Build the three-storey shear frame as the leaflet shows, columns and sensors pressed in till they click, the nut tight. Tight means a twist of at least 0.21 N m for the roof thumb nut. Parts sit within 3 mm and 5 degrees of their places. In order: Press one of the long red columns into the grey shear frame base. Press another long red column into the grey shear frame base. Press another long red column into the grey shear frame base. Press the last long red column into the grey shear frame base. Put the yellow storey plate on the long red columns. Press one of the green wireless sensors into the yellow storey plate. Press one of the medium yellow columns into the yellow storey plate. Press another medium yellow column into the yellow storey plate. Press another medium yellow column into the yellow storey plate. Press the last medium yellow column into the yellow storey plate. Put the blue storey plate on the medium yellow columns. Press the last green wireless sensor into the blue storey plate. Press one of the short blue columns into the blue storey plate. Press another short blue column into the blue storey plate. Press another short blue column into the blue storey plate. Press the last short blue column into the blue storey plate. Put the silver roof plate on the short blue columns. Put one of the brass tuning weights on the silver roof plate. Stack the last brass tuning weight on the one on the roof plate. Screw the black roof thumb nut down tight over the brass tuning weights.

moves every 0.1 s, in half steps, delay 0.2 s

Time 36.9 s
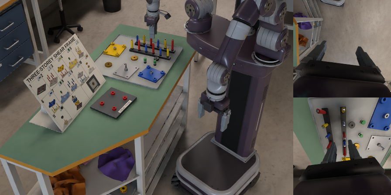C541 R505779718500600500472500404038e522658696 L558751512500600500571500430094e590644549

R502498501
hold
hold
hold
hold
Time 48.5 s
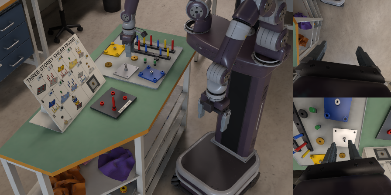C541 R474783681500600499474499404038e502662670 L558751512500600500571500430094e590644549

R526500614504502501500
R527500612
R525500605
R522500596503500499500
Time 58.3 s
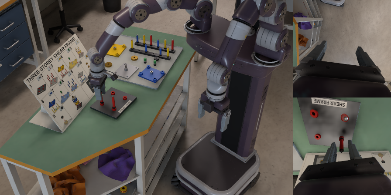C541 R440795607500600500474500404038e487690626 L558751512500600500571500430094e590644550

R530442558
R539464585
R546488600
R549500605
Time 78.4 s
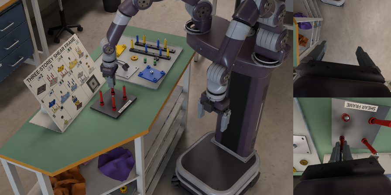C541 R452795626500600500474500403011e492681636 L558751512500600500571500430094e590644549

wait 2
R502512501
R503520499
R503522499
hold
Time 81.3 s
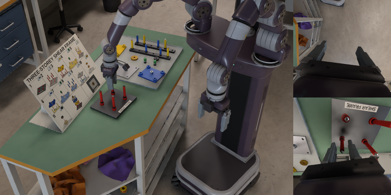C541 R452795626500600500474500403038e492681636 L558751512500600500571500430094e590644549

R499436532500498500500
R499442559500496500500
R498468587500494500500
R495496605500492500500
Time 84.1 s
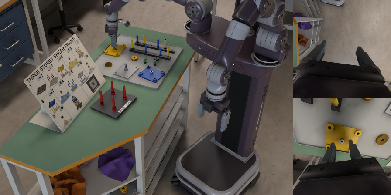C541 R448800730500600500500500400042e494701698 L558751512500600500571500430094e590644549

hold
hold
hold
R501498498
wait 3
R502512501
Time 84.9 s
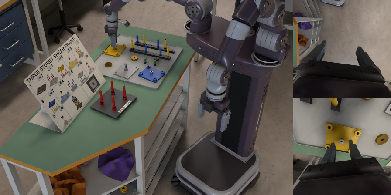C541 R448800730500600500500500400042e494702698 L558751512500600500571500430094e590644549

R504526501
R504532501
R502526501
R503520499
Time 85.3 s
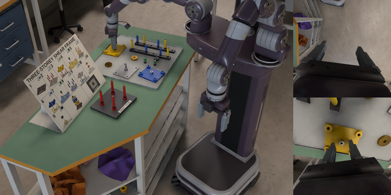C541 R448804730500600500500500400042e493705698 L558751512500600500571500430094e590644549

R503514499
hold
hold
hold
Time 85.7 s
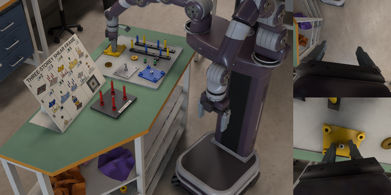C541 R448809730500600500500500400042e493709698 L558751512500600500571500430094e590644549

R502498501500500500460
R502498501500500500460
R503498499500500500464
R503496499
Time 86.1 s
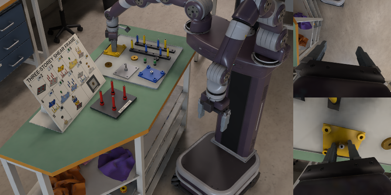C541 R448809730500600500500500400021e493710698 L558751512500600500571500430094e590644549

hold
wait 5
R503470497
R504448489
R505438457500502500500
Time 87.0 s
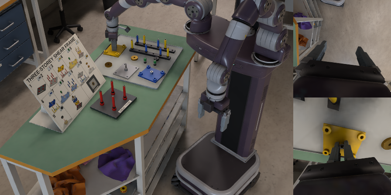C541 R448809730500600500500500400016e493710698 L558751512500600500571500430094e590644549

R509444422500504500500
R510448403500506500500
R509454395498506499500
R510460393
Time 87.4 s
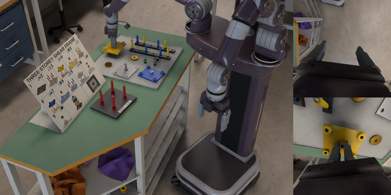C541 R448799722499600501499501400016e493695693 L558751512500600500571500430094e590644549

R510462393497504497500
R510460393498506499500
R510458391498506499500
R510460391498504499500
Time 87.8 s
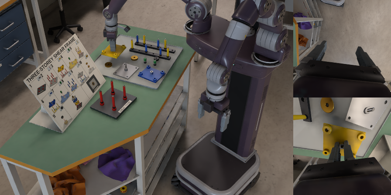C541 R449790700500600501495501400016e492681681 L558751512500600500571500430094e590644549

R510462391498504499500
R510468391498504499500
R511476389498506499500
R511484389498506499500
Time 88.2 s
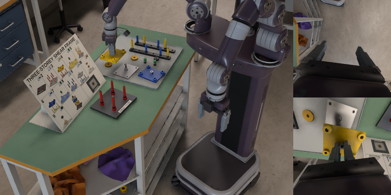C541 R450783677499600501491501400016e494671667 L558751512500600500571500430094e590644549

R510490386498504499500
R511492385498504499500
R510494386498506499500
R509494395
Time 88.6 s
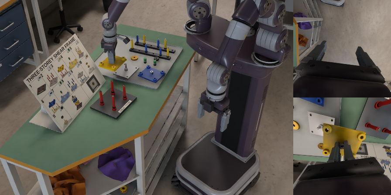C541 R452780654500600501488501401016e495667654 L558751512500600500571500430094e590644549

R509496405498504499500
R509496429
R507496451
R503496475
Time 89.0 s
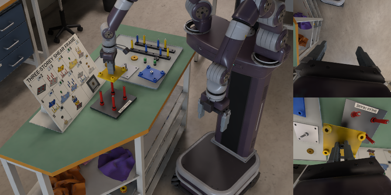C541 R453779632500600501484501401016e496668641 L558751512500600500571500430094e590644549

R503496492499502502500
hold
R502496501500500500500
hold
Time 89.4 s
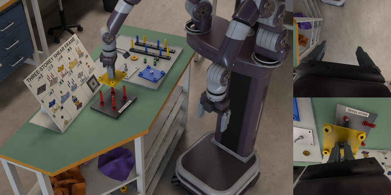C541 R453779626500600500483500401016e496668637 L558751512500600500571500430094e590644549

hold
hold
hold
hold
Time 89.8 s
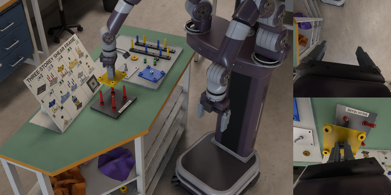C541 R453779626500600500483500401016e496668637 L558751512500600500571500430094e590644549

R504496501
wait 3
R504498478
R506502455
R506502438
R506504436
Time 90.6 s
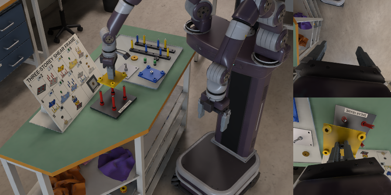C541 R453780623500600500483500401016e496669636 L558751512500600500571500430094e590644549

R505510457e505524476 Le498500499
R504518482
R503518497
R502516501
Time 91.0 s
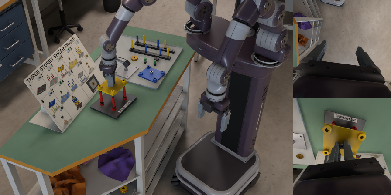C541 R454782612500600501483501401016e497672629 L558751512500600500571500430094e590644549

R502508501
R502502501
hold
hold
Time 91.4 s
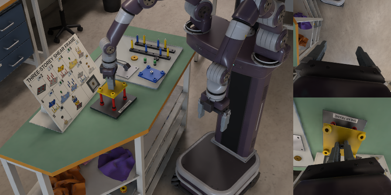C541 R453785612500600500483500401016e496675629 L558751512500600500571500430094e590644549

hold
hold
R504498501500500500526
hold
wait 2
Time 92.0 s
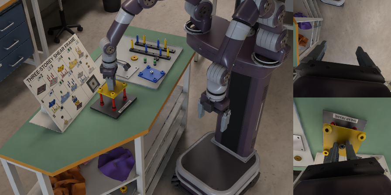C541 R454785612500600500483500401040e496675629 L558751512500600500571500430094e590644549

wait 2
R503474503500500500496
R507452511
R520458544500502500500
R537476580
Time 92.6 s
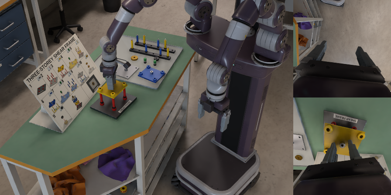C541 R454782612500600500483500401038e497674629 L558751512500600500571500430094e590644549

R545492598500502500500
R546500602500504500500
R546510602
R547518605503504499500
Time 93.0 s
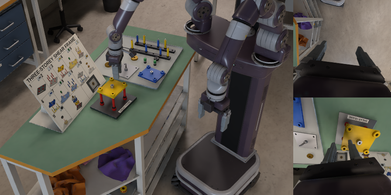C541 R461778628499600500482499402038e501665638 L558751512500600500571500430094e590644549

R546524602503504499500
R546528602
R546530600502504501500
R546532600
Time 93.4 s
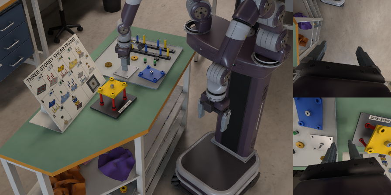C541 R471782649500600499479499402038e503663650 L558751512500600500571500430094e590644549

R546532600503504499500
R546534602
R546534600503504499500
R546532600
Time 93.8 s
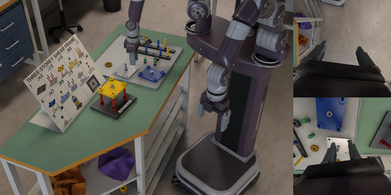C541 R480789670500600499476499403038e504665663 L558751512500600500571500430094e590644549

R543528592502502501500
R540526583502502501500
R532520565
R522512544503502499500
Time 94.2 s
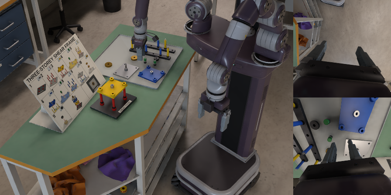C541 R489796689500600499474499403038e506670679 L558751512500600500571500430094e590644549

R513506524
hold
hold
hold
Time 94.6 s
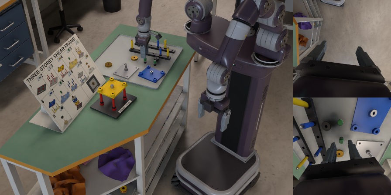C541 R493798697500600499473500404038e509674686 L558751512500600500571500430094e590644549

hold
R502498501500494500500
R502500501500484500500
R502502501500476500500
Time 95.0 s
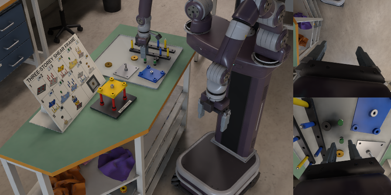C541 R493798697500600500474500404038e508674686 L558751512500600500571500430094e590644549

R504502501499470502500
R504502501499468502500
R504504501500466500500
R504504501502466501500
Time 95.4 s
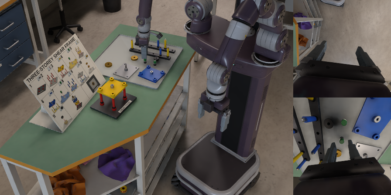C541 R493799697500600500492500400038e508674687 L558751512500600500571500430094e590644549

R504504501502466501500
R504502501500468500500
R502504501500470500500
R502518501500480500500
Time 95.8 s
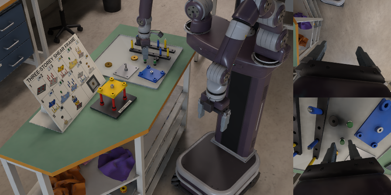C541 R493800698500600500517500401038e508675687 L558751512500600500571500430094e590644549

R502530501500490500500
R502528501500496500500
R502518501
R502508501
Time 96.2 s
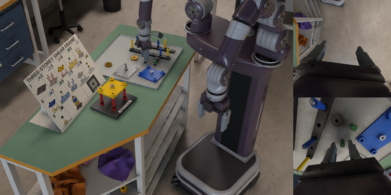C541 R493805698500600500530500404038e507679688 L558751512500600500571500430094e590644549

hold
hold
R503498499500500500462
hold
hold
